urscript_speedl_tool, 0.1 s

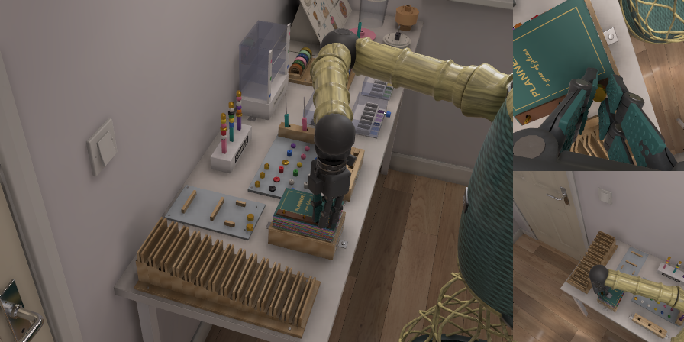R 172 969 1016, 1 100 -1, 50 -1 -87, 13. Base. Camera 1091, 1 64 77, 100 -1 0

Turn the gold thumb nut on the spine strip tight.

speedl(in_tool([0.002, -0.002, 0.011, 0.06, 0.03, 1.92]), a=5)
rq_move(255)
set_base([0.000, 0.000, 0.00])
